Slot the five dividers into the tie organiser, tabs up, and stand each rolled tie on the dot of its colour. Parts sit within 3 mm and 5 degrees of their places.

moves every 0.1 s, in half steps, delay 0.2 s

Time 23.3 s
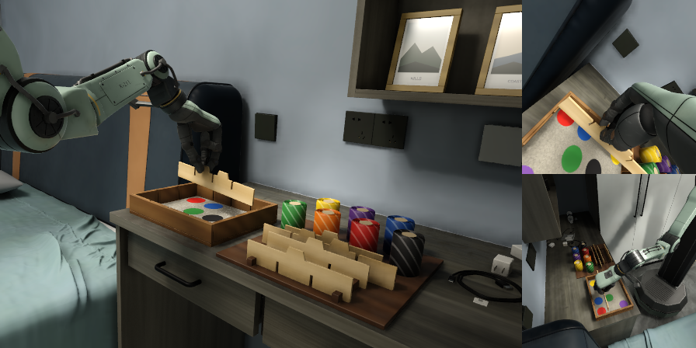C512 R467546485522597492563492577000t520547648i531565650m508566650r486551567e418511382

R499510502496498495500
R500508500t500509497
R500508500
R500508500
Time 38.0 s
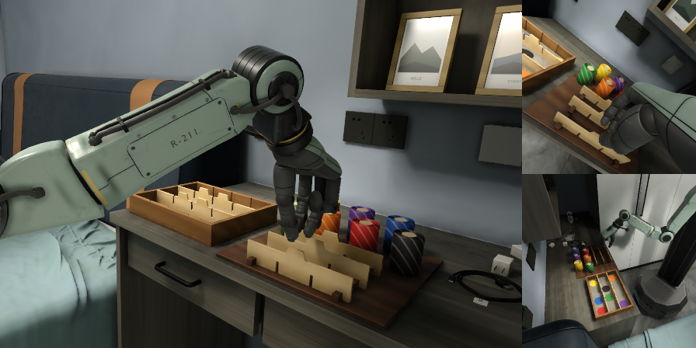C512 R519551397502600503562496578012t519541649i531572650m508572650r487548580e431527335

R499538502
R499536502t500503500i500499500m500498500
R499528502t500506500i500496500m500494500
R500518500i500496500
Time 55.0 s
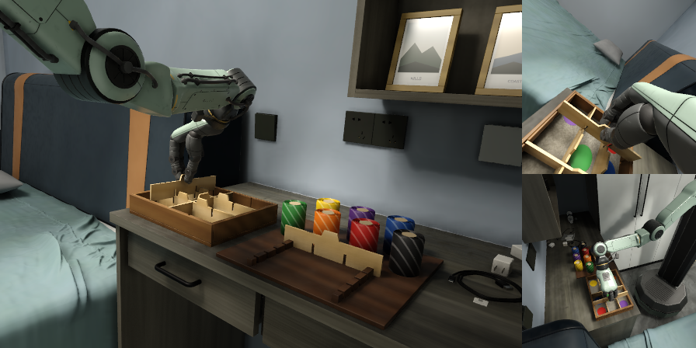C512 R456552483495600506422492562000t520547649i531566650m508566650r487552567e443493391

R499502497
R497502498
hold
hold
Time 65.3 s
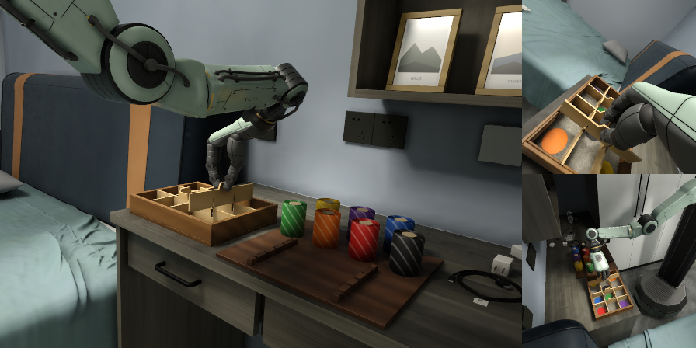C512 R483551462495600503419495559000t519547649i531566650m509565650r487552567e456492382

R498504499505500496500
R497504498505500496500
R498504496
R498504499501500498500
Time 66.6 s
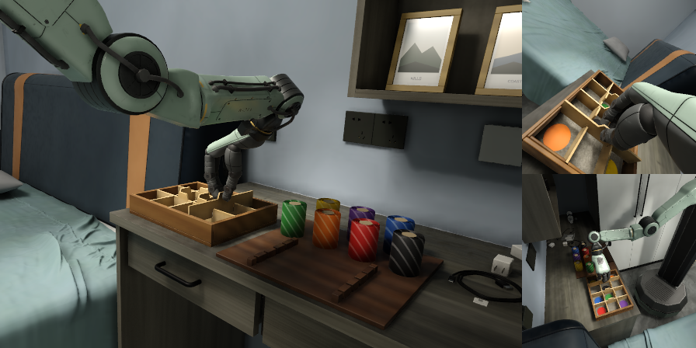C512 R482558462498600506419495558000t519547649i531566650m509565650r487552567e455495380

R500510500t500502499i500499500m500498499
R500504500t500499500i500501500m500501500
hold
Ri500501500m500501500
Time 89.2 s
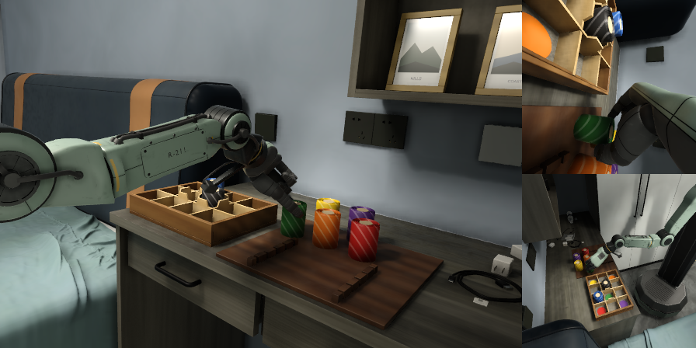C512 R521558450572569508489500599033t519520649i519591650m508552589r486548579e430524352

Rt501505499i501495499m500500499r500500499
R500496500t500509499i501491499m500500496r500500496
R497478501
R493452503t500510499i501490499m500500496r500500496
R480426508i501490498m500500496r500500497
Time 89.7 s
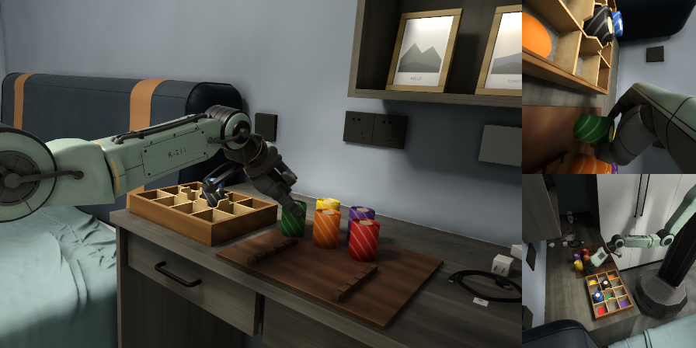C512 R521556450572569508489500599031t519521649i519590650m508552586r486549576e430524352

R465412517m500500496r500500497
R441420528m500500496r500501497
R423436538
R410458542m500500496r500501497
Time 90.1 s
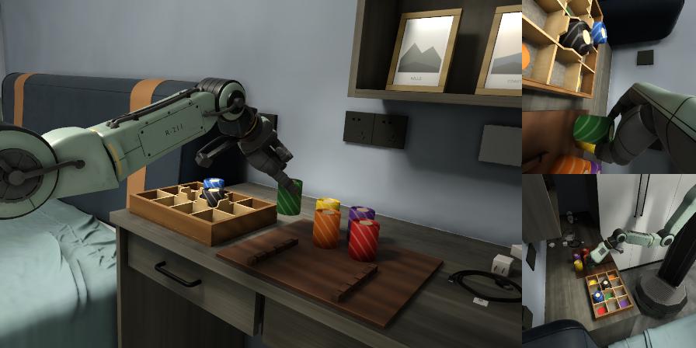C512 R513539454572569508489500599031t519521649i519589650m508552581r486549572e429523355

R404472544
R401488545m500501497r500501497
R400496547
R400504547
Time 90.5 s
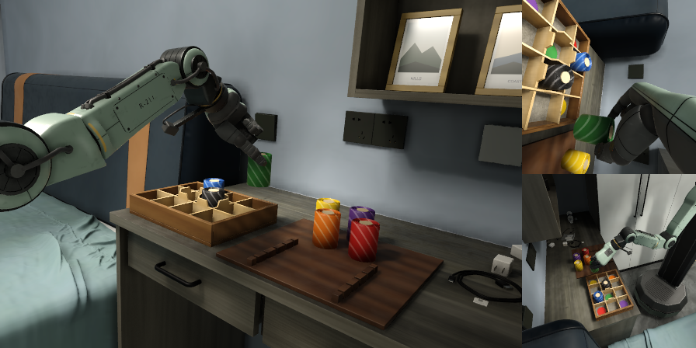C512 R495532462572569508489500599031t519521649i519589650m508552577r486550569e422523359

R401510545
R404520544
R412530540
R438538529
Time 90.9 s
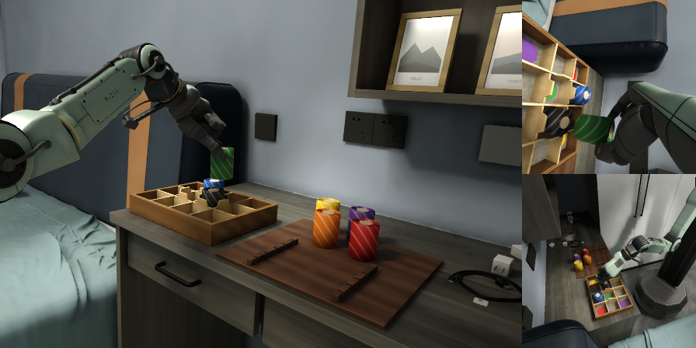C512 R471535474572569508489500599031t519521649i519589650m508553576r486551568e414523363

R466540516501498503500
R487526506
hold
R501500498500500500500
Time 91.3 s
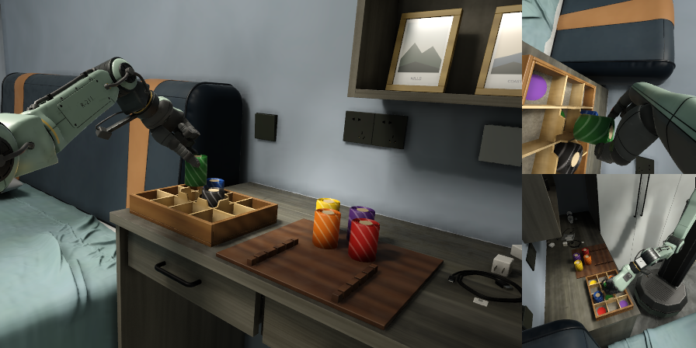C512 R462542478572569508489500599031t519521649i519589650m508553576r486551568e411523363

hold
hold
R500506500
R500514500
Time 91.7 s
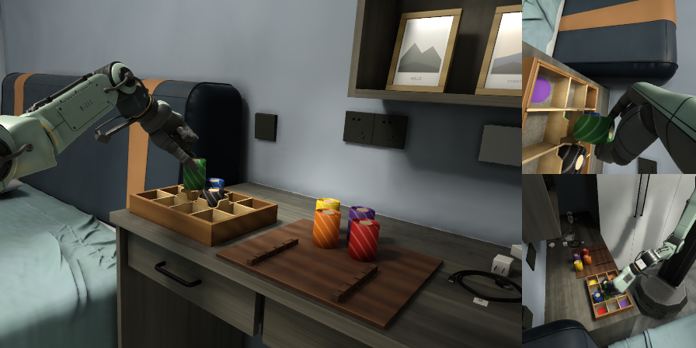C512 R462542478571569508489500599031t519521649i519589650m508553576r486551568e411523363

R500526500
R500538500
R500548500
R498552499
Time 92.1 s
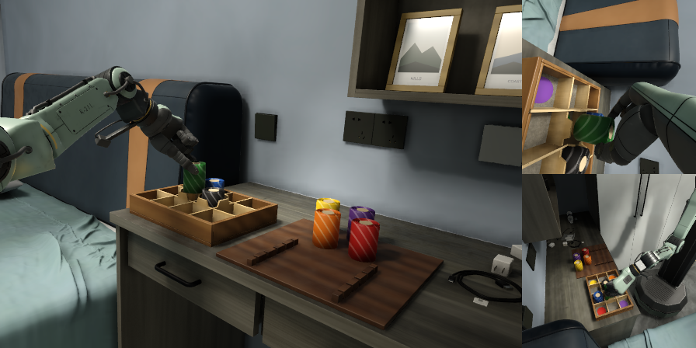C512 R462548478571569508489500599031t519521649i519589650m508553576r486551568e411524362

R498542499
R498528499t501507499i501493499m500501500r500501500
R500514500t500502500i500498500m500501500
Rt500499500i500501500m500499500r500499500
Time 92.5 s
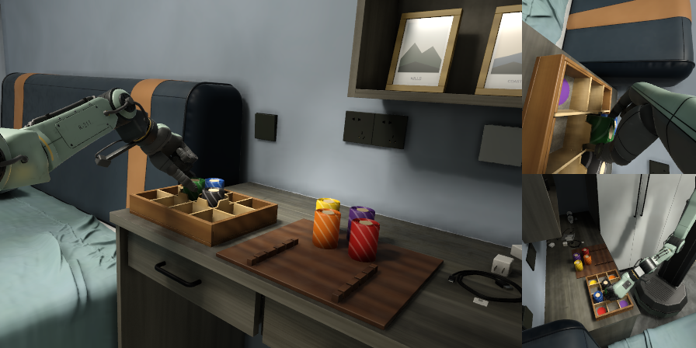C512 R461557478572569508489500599032t519521649i519589650m508554576r486551568e410524360

Rm500499500r500499500
Rt500499500
Rt500499500i500501500
Rt500497500i500503500
Rt500495500i500506500m500500504r500499503
R501498498t500499500i500502500m500500507r500499506
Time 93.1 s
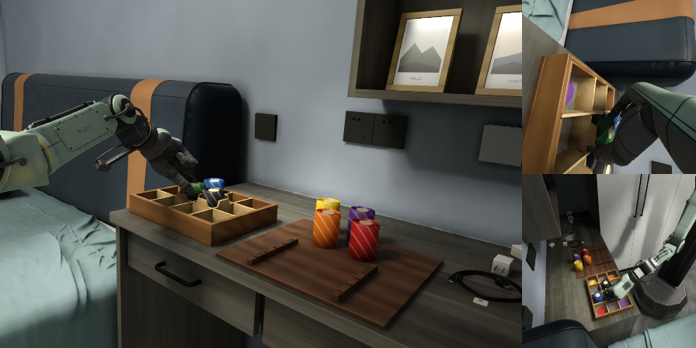C512 R462558478571569508489500599035t519518649i519592650m508553576r486550568e410524360

R505482496t500498500i500503500m500499509r500498507
R512462493t500498500i500504500m500500507r500499507
R536448481500498500500m500500506r500500506
R565446466i500502500r500500504
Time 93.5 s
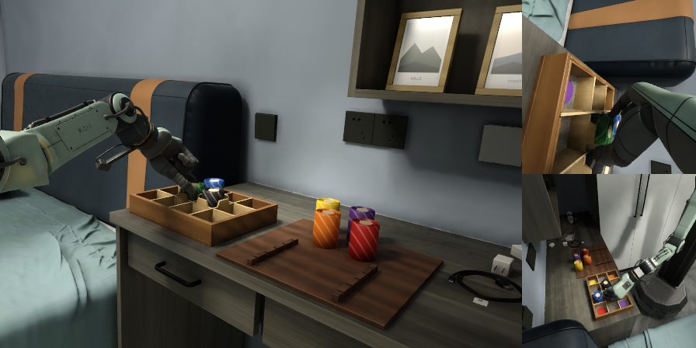C512 R463553477571569508489500599041t519515649i519597650m508552586r486548576e411524360

R583458457499496502500t500499500
R591474452499496502500
R595488450500496500500
R595494450500496500500
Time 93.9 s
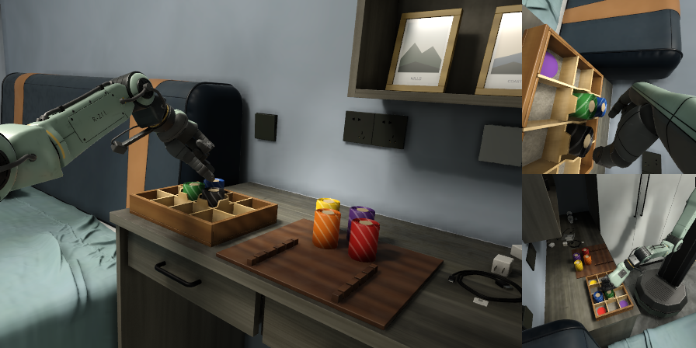C512 R477545470571570510486500599043t519513649i519599650m508552589r486548579e416525357

R596498448500496500500
R596500448500496500500
R595500450500496500500
R595500450500496500500
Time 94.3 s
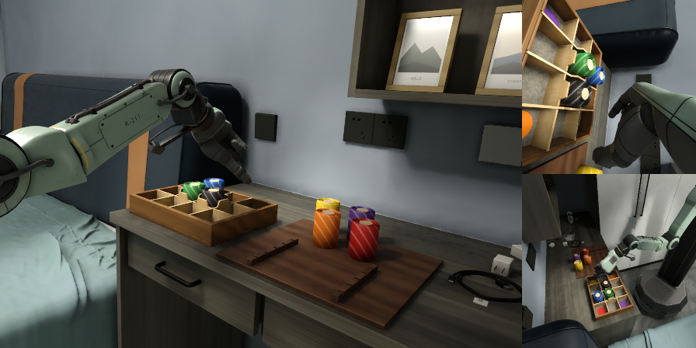C512 R500544457570570513482500598043t520513649i519599650m508552589r486548579e423525352

R593502449499496502500
R595502450499496502500
R595506450500496500500
R590512451500496500500
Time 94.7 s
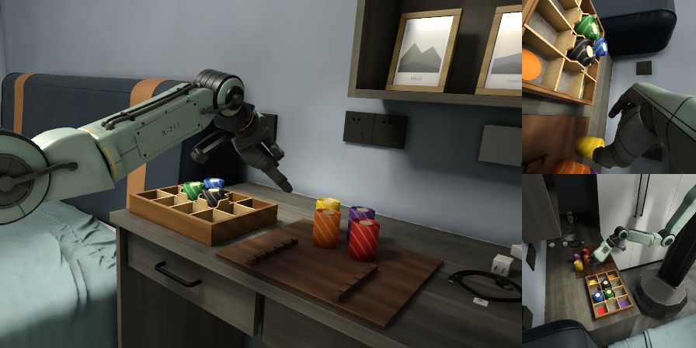C512 R521544446569571515478500598043t519513649i519599650m508552589r486548579e433523351

R569520461
R544522476
R520516487498500499500
R507504497
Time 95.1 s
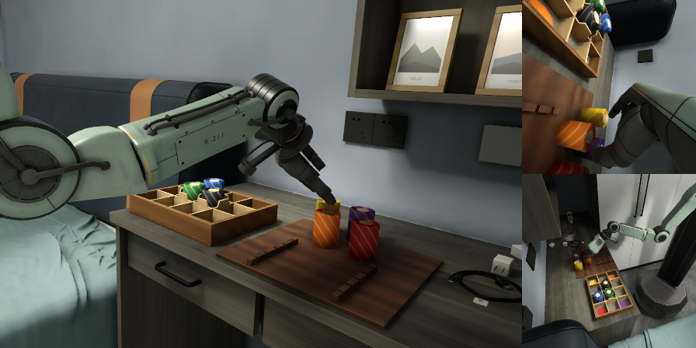C512 R536547438568571517476500597043t519513649i519599650m508552589r486548579e441521349

hold
hold
R498514499
R497528501500498500500
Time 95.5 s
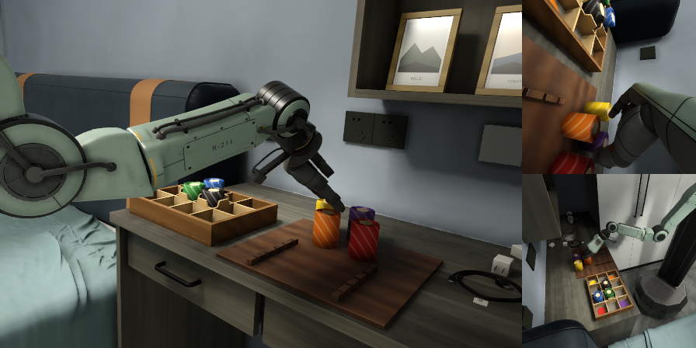C512 R538549437568571516476500597043t519513649i519599650m508552589r486548579e441521349

R497534501
R498532499t500502500i500498500
R498526499t500505500i500495500
R500518500i500495500
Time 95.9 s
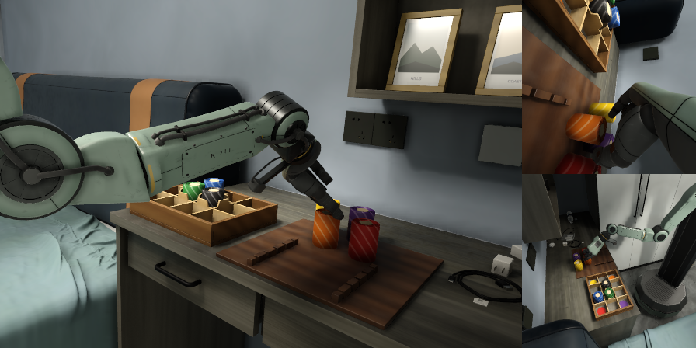C512 R537554437568571517476500597043t519513649i519599650m508552589r486548579e440521349

R500508500t500505500i500495500
Rt500504500i500495500
Rt500504500i500495500
Rt500504500i500499500
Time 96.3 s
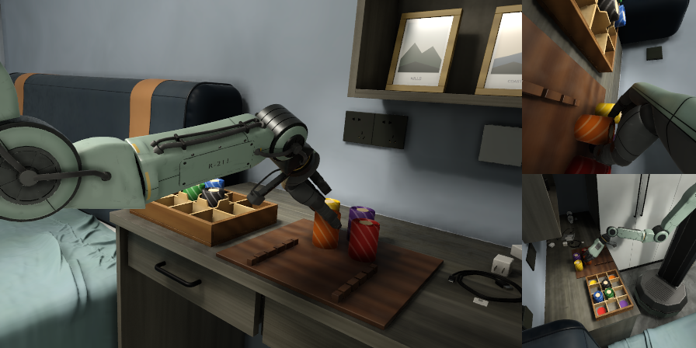C512 R537558437568571517475500597034t519519649i519592650m508552589r486548579e440521348

Rt500502500i500497500
Rt501506499i501493499m500500497r500501498
R500496500t501508499i502490499m500500496r500500496
R496480499i501491499m500500496
R487460501t500510499i501490499m500500496r500500497
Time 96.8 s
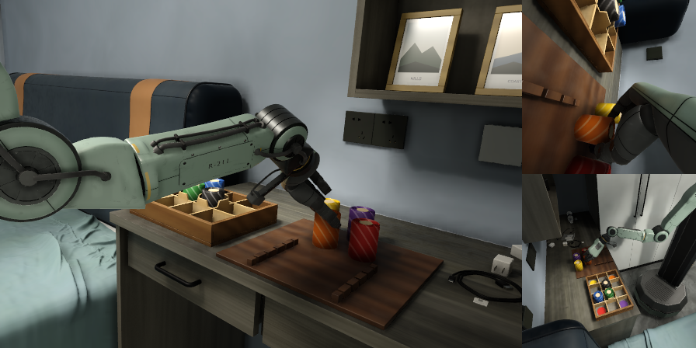C512 R537557437568571517475500597032t520521649i520590650m508552586r486549577e440521348

R462444504m500500496r500500497
R435440508m500500496r500500497
R415454509m500500496r500501497
R402470510m500500496r500501497
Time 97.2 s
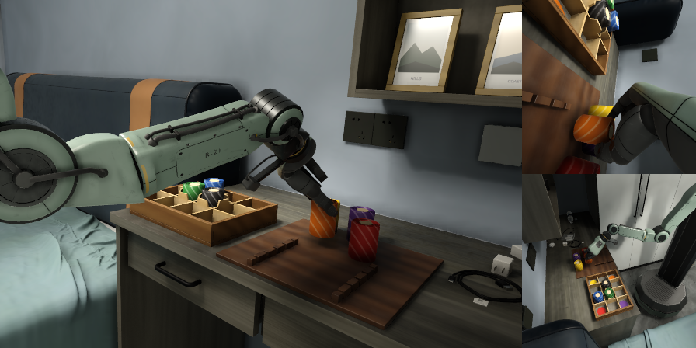C512 R531548437568571517475500597031t519521649i520590650m508553582r486549574e436523348

R398484510
R397492511m500501497r500501497
R395498510
R395500510501500503500
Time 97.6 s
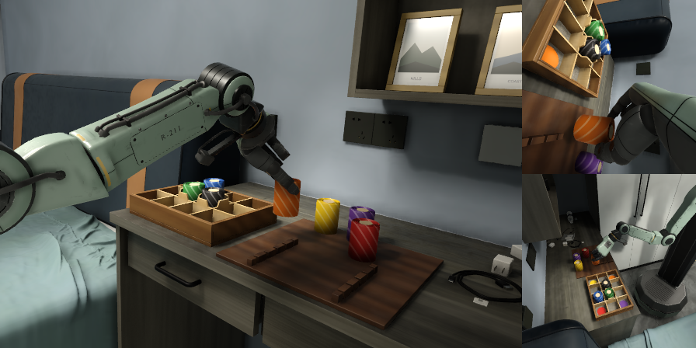C512 R510542440568571517476500597031t519521649i520590650m508553577r486550570e424528343

R398500510t501510499r500502499
R405500510
R423500507
R446500505
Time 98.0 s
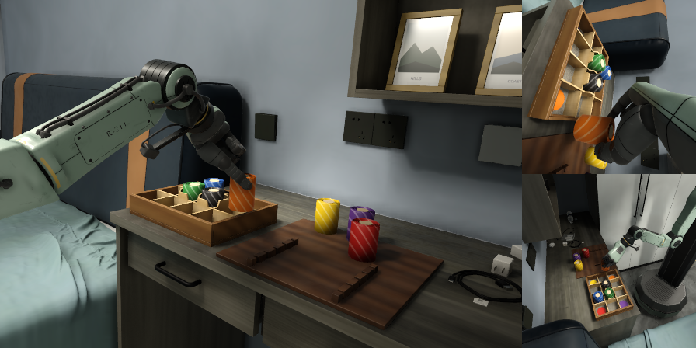C512 R485542442568571517476500597032t520521649i520590650m508554576r486552568e413530338

R472500503
hold
hold
hold
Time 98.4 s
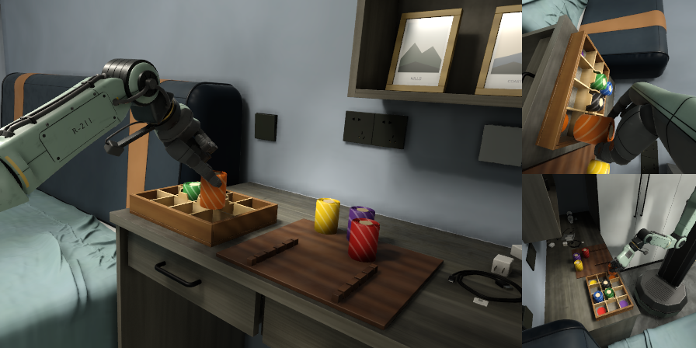C512 R477542443568572517476500597032t520521649i520590650m508554576r486552568e411531336

R500506500
R500516500
R500528500
R500538500
